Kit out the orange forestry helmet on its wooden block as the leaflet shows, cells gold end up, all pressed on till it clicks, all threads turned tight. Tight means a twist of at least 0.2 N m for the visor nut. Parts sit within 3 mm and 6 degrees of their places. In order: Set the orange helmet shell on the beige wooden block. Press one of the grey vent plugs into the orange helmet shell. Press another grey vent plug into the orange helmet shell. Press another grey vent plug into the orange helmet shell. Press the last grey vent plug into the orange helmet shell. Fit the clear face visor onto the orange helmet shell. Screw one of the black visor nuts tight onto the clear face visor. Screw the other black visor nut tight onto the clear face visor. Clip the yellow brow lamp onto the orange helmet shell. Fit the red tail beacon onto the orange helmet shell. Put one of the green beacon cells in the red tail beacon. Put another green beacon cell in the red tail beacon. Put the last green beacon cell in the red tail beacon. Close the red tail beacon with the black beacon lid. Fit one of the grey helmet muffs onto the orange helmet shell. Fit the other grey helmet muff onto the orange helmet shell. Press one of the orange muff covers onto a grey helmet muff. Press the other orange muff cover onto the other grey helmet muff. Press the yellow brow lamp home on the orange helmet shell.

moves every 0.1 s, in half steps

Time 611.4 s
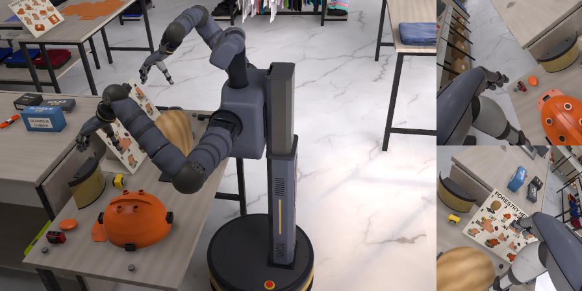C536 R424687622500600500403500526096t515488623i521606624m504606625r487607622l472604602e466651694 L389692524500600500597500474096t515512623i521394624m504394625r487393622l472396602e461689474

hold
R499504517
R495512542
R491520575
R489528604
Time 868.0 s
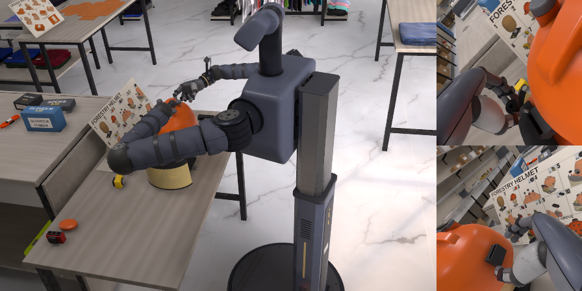C536 R441731662475528407403501526051t515514624i523580626m506579625r490540566l478539559e552712677 L408739586494600503590507457017t515471624i525440625m506439625r490457556l478458551e413685495

R494504482
R490510464499500502500
R490512458
R491510467
R495506481
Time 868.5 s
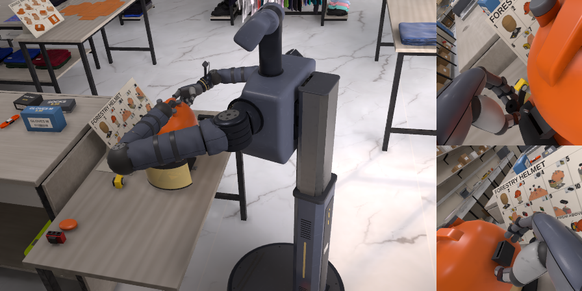C536 R439734654475527407403501526051t515514624i523580626m506579625r490540566l478539559e552714676 L408739586494600503590507457017t515471624i525440625m506439625r490457556l478458551e413685495

hold
R500500500
Rt500504500i501496500m500496500
Rt500505500i501495500m500495500
Rt500505500i500495500m500495500
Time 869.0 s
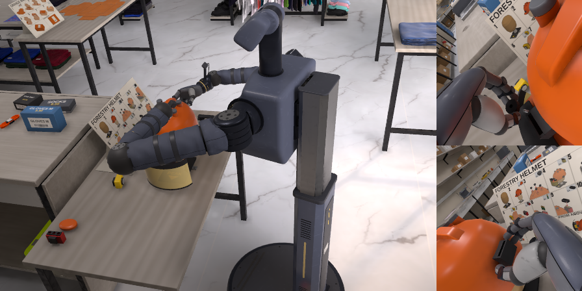C536 R439734653475527407403501526045t515517624i524576626m506576625r490540566l478539559e551715676 L408739586494600503590507457017t515471624i525440625m506439625r490457556l478458551e413685495

Rt500504500i500494500m500495500
Rt500504500i500494500m500495500
Rt500504500i500494500m500495500
Rt500504500i500494500m500495500
Rt500499500i500499500m500495500
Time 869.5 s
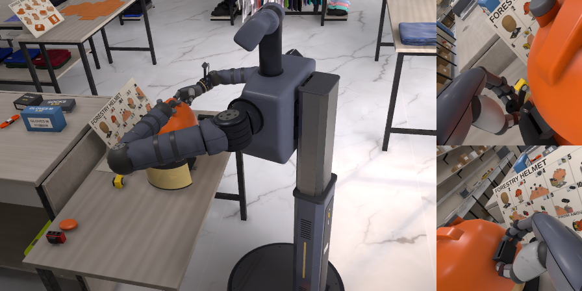C536 R439734653475527407403501526033t515520625i524569626m506569626r490540566l478539559e551715676 L408739586494600503590507457017t515471624i525440625m506439625r490457556l478458551e413685495

Rt501509499i499495499m500496499
Rt502527492i498488496m500490495r500500497l501501498
Rt504543483i497480493m499483492
Rt505545480i497477491m499480490r500500497l501500497
Rt505544480i497476491m499478490r500500497l500500498
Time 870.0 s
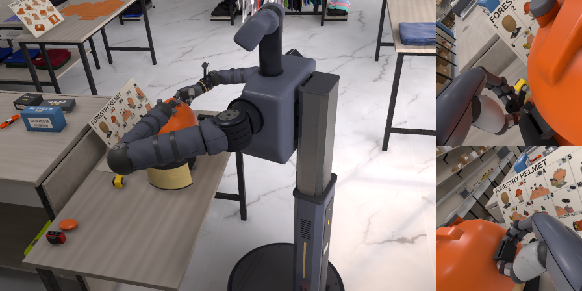C536 R438734653475527407403501526029t515524624i523568625m506568625r490540563l479540557e551715676 L408739586494600503590507457017t515471624i525440625m506439625r490457556l478458551e413685495

R502510501496500502500i498475491l500500498 Lt503479493i497510496
R505518504489500504500r500500497l500500498
R505522507488500506500r500500497l501501498
R504522508488502506500
R502514504r500501497l500501498
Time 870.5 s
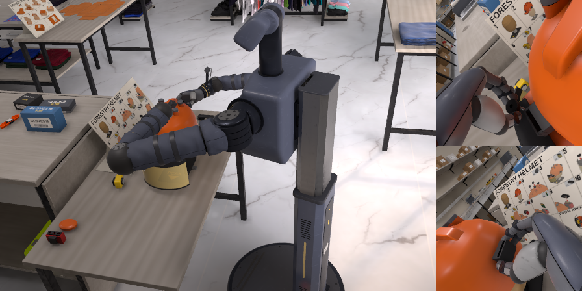C536 R439738654474518405404500527029t515523624i525567625m507568625r490540559l479541554e551720673 L408739586494600503590507457018t517471624i524439625m506439625r490457556l478458551e413685495

hold
hold
R502500501r500501499l500501498 Lt500479493
hold
L502502501
Rr500501499 L500512503500500503500
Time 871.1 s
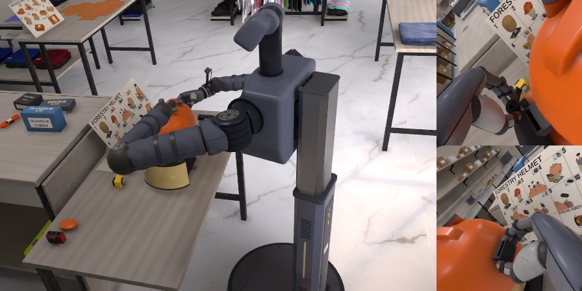C536 R439738654474518405404500527029t516523624i525568625m507568625r490542557l478542551e551720673 L408739586494600503590507457018t516471624i524439625m506439625r490457556l478458551e413685495

L499520504501500506500
L498514503499500504500
L499504502
L500506500
L502512501
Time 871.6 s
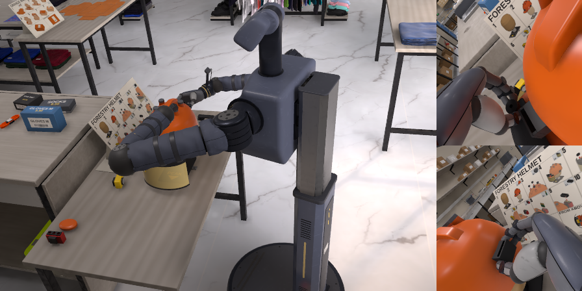C536 R439738654474518405404500527029t516523624i525568625m507568625r490542556l478542551e551720673 L408742586491600502590509457018t516471624i524439625m506439625r490457556l478458551e413687496

L500514500
L500514500t499479493
hold
L500502500
hold
hold
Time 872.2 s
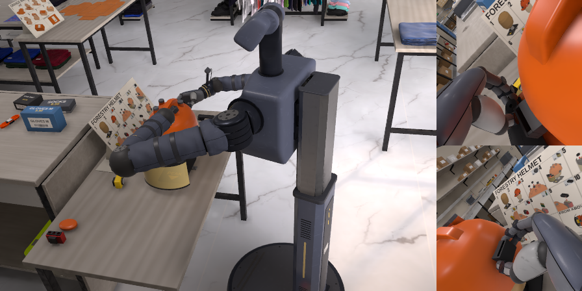C536 R439738654474518405404500527029t516523624i525568625m507568625r490542556l478542551e551720673 L408744587491600502590509457017t516471624i524439625m506439625r490457556l478458551e413688497

L500502500500508500500
L500502500500518500500
L500502497502538501500e504482463
L500500497500556503500
L500500497499564502500
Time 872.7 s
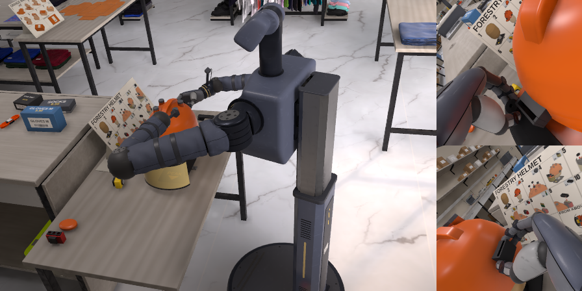C536 R439738654474518405404500527029t516523624i525568625m507568625r490542556l478542551e551720673 L408744587491600505576510435017t516471624i524439625m506439625r490457556l478458551e414685490

L500502497500566500500
L500502497500566500500
L498502499500562500500t499485496i499509498m500508497
L498500499502546501500t499495499i500503499m500503499
L498500499502526501500t500501500i500499500m500499500e501484496
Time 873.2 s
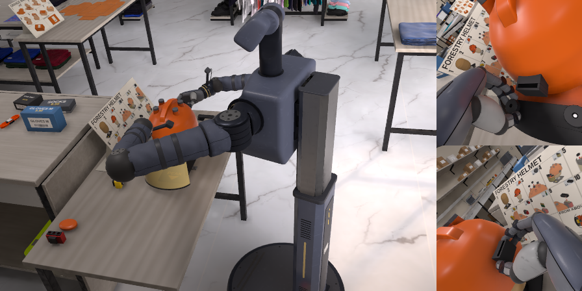C536 R439738654474518405404500527029t516523624i525568625m507568625r490542556l478542551e551720673 L408745586494600508533509406018t516471624i524438626m506438626r490457556l478458551e416680481

L498500499500512500500t500502500i499498500m500498500
Lt500503500i499497500m500497500
Lt500504500i500496500m500496500
Li500495499m500494499r500502504l500502504
Lt499502500m500496500r500501504l500501503
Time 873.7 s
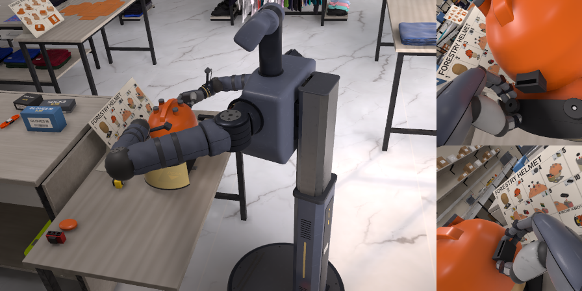C536 R439738654474518405404500527029t516523624i525568625m507568625r490542556l478542551e551720673 L408745586495600508525509404028t516476624i524433625m506433626r490458557l478459551e416678481

Lr500502507l501502506
L500500500503492500500i500499500m500499500
L500500500505480497500r500500504l500500503
Rt505544479m498479491r499501500 L501502498511456493500r500500502l500500502e507542491
L502502497515430491500r500500502l500500502
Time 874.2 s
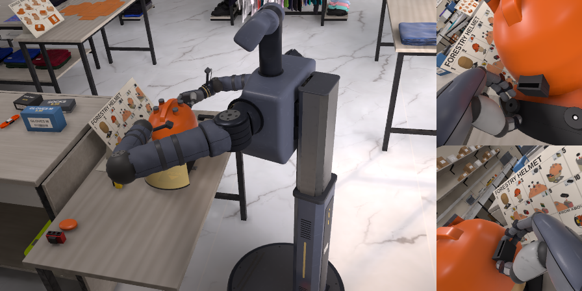C536 R439738654474518405404500527029t516523624i525568625m507568625r490543556l478542551e551720673 L408745586496599511541512410031t515476624i524430625m506430625r490459564l478460558e417683480

L501500496519418489500
L501498498519416489500t500497500i500502500m500503500r500500501
L502500501519416489500t500495499i499501500m500502499
L502500501516420490500t501489497i499504499m500505498r500500497l500500498
L503500500512442492500t500498500i500502500m500503500r500500501l500500501e495526542
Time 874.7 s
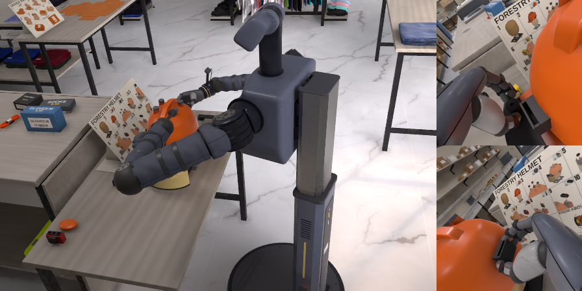C536 R439738654474518405404499527029t516524624i525568625m506568625r490543556l478542551e551720673 L408745586493597524590516460026t515473624i523432625m506432625r490459566l478461559e417697486

L503500500505470497500t500503501i500503501m500503501r500500501
L500500500501496498500i500497501m500503501
L500500500500518500500m500504500
L498502499500554500500t501492499i500504499m500503499r500500499l501500499e520506439
L497502498499588502500t501484496i499510498m500505498r500500497l501500497
